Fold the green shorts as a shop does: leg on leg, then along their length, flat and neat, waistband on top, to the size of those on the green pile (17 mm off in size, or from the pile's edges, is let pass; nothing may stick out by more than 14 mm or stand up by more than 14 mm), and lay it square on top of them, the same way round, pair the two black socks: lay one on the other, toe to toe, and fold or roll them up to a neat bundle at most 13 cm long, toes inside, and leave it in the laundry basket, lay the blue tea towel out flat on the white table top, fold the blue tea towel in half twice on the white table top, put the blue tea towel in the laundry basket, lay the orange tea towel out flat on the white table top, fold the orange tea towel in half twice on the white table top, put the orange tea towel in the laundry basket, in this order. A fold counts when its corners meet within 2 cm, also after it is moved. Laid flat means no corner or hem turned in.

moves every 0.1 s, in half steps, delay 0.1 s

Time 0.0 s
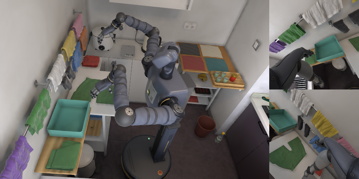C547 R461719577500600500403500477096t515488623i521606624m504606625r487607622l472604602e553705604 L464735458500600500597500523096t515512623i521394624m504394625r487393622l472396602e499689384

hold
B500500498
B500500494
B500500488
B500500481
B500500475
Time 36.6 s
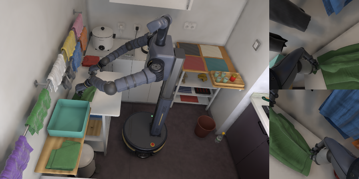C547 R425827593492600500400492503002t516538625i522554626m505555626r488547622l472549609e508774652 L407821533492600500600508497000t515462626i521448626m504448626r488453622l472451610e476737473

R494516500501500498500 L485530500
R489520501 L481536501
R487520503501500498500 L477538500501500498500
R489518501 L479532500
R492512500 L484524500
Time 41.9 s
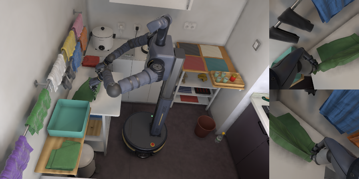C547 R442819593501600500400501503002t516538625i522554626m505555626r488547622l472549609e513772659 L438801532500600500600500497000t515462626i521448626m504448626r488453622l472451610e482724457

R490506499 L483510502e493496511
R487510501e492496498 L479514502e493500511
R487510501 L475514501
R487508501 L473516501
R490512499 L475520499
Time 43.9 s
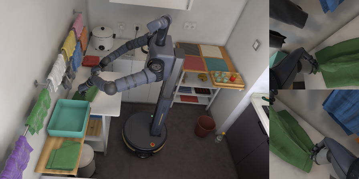C547 R431828593501600500400501503002t516538625i522554626m505555626r488547622l472549609e509774654 L415821533500600500600500497000t515462626i521448626m504448626r488453622l472451610e477735471

R491508502 L477520502
R491508502 L477522500
R489510501 L478522498
R489510501 L477520500
R492508500 L477520500e496510522
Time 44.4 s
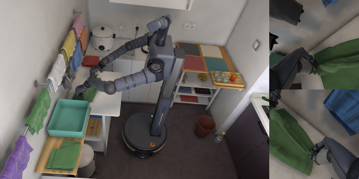C547 R428831593501600500400501503002t516538625i522554626m505555626r488547622l472549609e508774652 L408827533500600500600500497000t515462626i521448626m504448626r488453622l472451610e476739476

R491510502 L477522500e495510526
R491510502 L477520500
R491508502 L479518500
R493506502 L484514498
R496504501 L488510499
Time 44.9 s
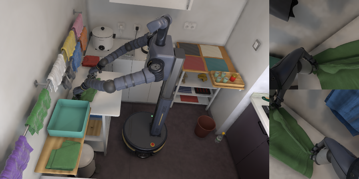C547 R426833593501600500400501503002t516538625i522554626m505555626r488547622l472549609e507775650 L402833534500600500600500497000t515462626i521448626m504448626r488453622l472451610e475742482

L492506498
hold
R501500502
L501498498
Rt504535483i497479491m500490495 Lm500510494
R499502504t502524489i498487494m500495497r499505500l499505501 L497498497t503472487i499513494m500504496r499495500l499495500
R495502503t500504497i499504499m499506499r500512500l497513501 L494500498t501495496i500495500m500493499r500488500l499487501
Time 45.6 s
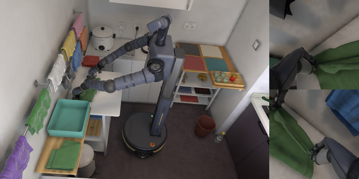C547 R425834593501600500400501503001t516538625i522554626m505555626r488547622l472549609e506775650 L401834534500600500600500497000t515462626i521448626m504448626r488453622l472451610e475744484

R493500502t499489500i499513500m500511500r499520500l499517501 L492500498t501512499i500487500m501486500r500480500l500481500
R493498502t499485500i499515500m500513500r500517501l501516499 L492500498t501516500i500484500m501487500
R494498500t499484501i499510499m500509500r500510500 L494498500t500516501i500487499m500489500r500490500l501493499
R494500500t500494500i500503499m500504500 L495500503t500507500i500495499m500495500l501495499
R494500500t500499500i500499499 L494500500t500501500
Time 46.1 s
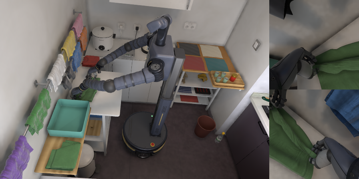C547 R423834594501600500400501503028t515526624i521569626m504568625r487568622l472569609e506774649 L399834533500600500600500497026t515474624i521432626m504433625r487433622l472432609e475744485

R492500500m500499500 L494500500
R492498500t500501500 L494500500m500501500
R493500502 L494500500
hold
R500500500
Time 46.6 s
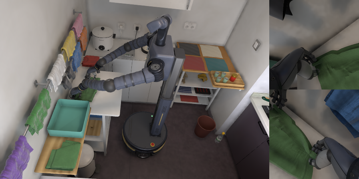C547 R421834594501600500400501503028t515525624i521569625m504568625r487568622l472571609e505774648 L397834533500600500600500497029t515475624i521431625m504432625r487432622l472429609e474745487

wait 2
L500500500
R492500498501500502500 L494500500499500502500
R484498500501500504500 L489500501501500504500
R475498499500500506500 L483500502500502506500
R473498501500500506500 L481498501500502508500
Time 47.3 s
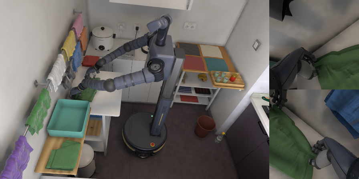C547 R420834594499600500400499503028t515525624i521569625m504568625r487568622l472571609e504774647 L396834533499600500600501497028t515475624i521431625m504432625r487432622l472429609e474746488

R475496499500500508500 L483496502501500511500
R477492500500500508500 L487496501501500513500
R484486500500500506500 L496490501501500513500
R488480499500500506500e493490504 L504480501501500511500e498486483
R492472500500500506500 L506470500502500509500
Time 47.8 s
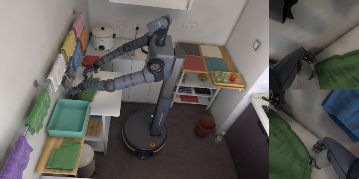C547 R413832594493600500400493503028t515525624i521569625m504568625r487568622l472571609e502774645 L392833534489599500599511496028t515475624i521431625m504432625r487432622l472429609e475747488

R496468501501500504500 L508464500500500508500
R500470500 L511466499
R502472501499500502500 L511470499499500502500
R503474503 L513474499
R507476506 L516476500
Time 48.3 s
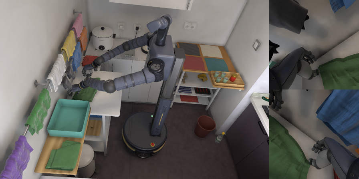C547 R412825594489599500401489503028t515525624i521569625m504568625r487568622l472571609e502771647 L394825534483599500599517496028t515475624i521431625m504432625r487432622l472429609e475742481

R511476505 L519476499
R513476506 L523476498
R515478506 L525480499
R517480505 L525482499
R515486504 L521486500e502486486
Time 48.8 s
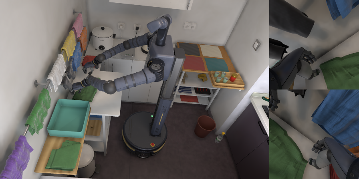C547 R415819595489599500401489503028t515525624i521569625m504568625r487568622l472571609e503770651 L399819533483599500599517496028t515475624i521431625m504432625r487432622l472429609e476738475

R511490505 L515490500e500488492
R508496502 L508496500500500500500e502496494
Le501498498
R500500500
hold
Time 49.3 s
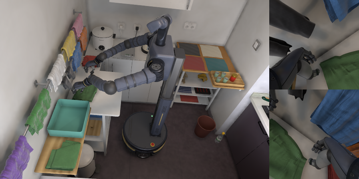C547 R417816596489599500401489503028t515525624i521569625m504568625r487568622l472571609e504769653 L403817533483599500598517496028t515475624i521431625m504432625r487432622l472429609e476736473

R500500500 L502500501t500504500i500496500m500495500r500495500l500496500
R509506498501500498500 L507500504501500498500t500513500i500487500m500487500r500487500l501491500
R519516497502500494500 L515502506501500496500t500520500i500480500m500483501r501485500l500481500
R528526497500500492500 L522506510500500492500t500525500i500476500m500478501r501480500l500478497
R532534496499500489500 L526512511499500489500t500521500i500479500m500477501r500478500l499480494
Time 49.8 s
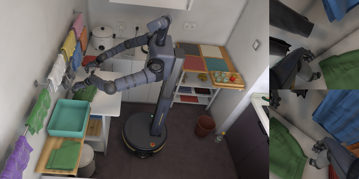C547 R420819596492600501400492503028t515525624i521569625m504568625r487568622l472571609e505770653 L405817534485599501599515496059t515490625i521415626m504417626r488418622l472413609e476736473

R532542496499502487500 L527516514499500489500t500516499m500482499r500482499l500489495
R526546497499502489500e505508497 L525520513499500487500r500489499l500494497
R519550497500500494500 L522526512499500487500i500498499
R513548497 L516530509499500489500
R509540496 L513528506500500492500
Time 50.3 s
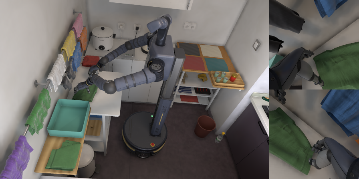C547 R427831595500600500400500504028t515525624i521569625m504568625r487568622l472571609e507773653 L412823538496600500600504496096t515510624i521398625m504396625r488396622l472397603e475737475

R506530500 L508522502500500494500e497502512
R502516499 L504512501501500496500i500499500e498500506
hold
hold
hold
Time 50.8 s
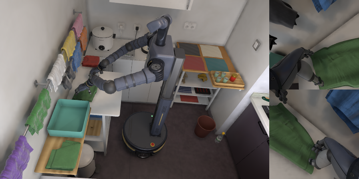C547 R428836594500600500400500504028t515525624i521569625m504568625r487568622l472571609e509775651 L413827538500600501600500496096t515510624i521396625m504396625r488396622l472397603e475738477

hold
hold
R500502500
hold
hold
R500502500
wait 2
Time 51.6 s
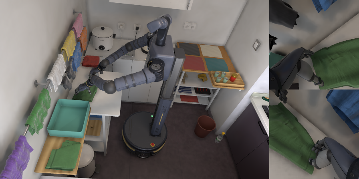C547 R428836595500600500400500504028t515525624i521569625m504568625r487568622l472571609e509775651 L413826538500600501600500496096t515510624i521396625m504396625r488396622l472397603e475738477

hold
Rt500491500i500509500m500509500r501509500l500509500
Rt500483500i500517500m500515500r501518500l500517500
R502502501t500476500i500524500m500522500r501518501l500520499
Rt500480500i500519500m500519500r500519499l501515497
R500502500m500513500
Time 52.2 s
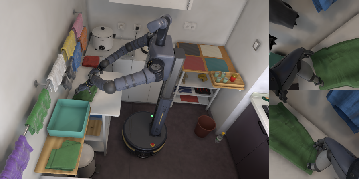C547 R428837595500600500400500504067t515506625i521589626m504587626r488587623l472590609e509776651 L413826538500600501600500496096t515510624i521396625m504396625r488396622l472397603e475738477

Rt500494500l500505498
R500502500t500498500r500503500l500502499
hold
R500504500l500501500
Rl499502500
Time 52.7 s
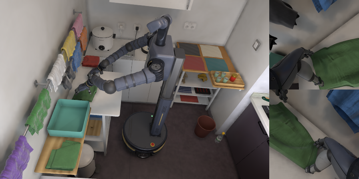C547 R428837595500600500400500504084t515497624i521596625m504595625r488597622l473596606e509776651 L413826538500600501600500496096t515510624i521396625m504396625r488396622l472397603e475738477

R500504500
Rm500501500
hold
R502502501
R502504501m500502500
hold
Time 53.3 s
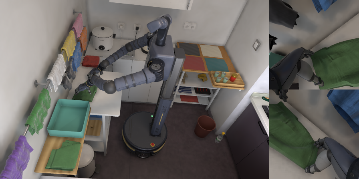C547 R428838595500600500400500504084t515497624i521596625m504596625r488597622l472596607e509776651 L413826538500600501600500496096t515510624i521396625m504396625r488396622l472397603e475738477

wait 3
R498502499
hold
R500502500
Rm500501499
hold
hold
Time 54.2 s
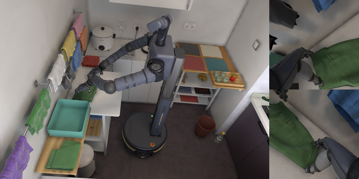C547 R428838595500600500400500504084t515497624i521596625m504597625r488597622l472596607e509776651 L413826538500600501600500496096t515510624i521396625m504396625r488396622l472397603e475738477

Rt500501500
hold
Rm500500501
hold
R500504500
R500506500
R500508500
R500508500
R500508500t501501500
R500508500
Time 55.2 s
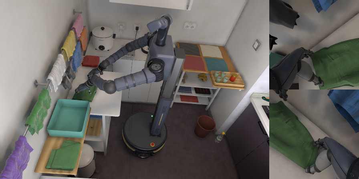C547 R428839595500600500400500504084t514497624i521596625m504596625r488597622l472596607e509776651 L413826538500600501600500496096t515510624i521396625m504396625r488396622l472397603e475738477

R500508500
R500510500t501500500
hold
Rt502500500
hold
Ri500501500
hold
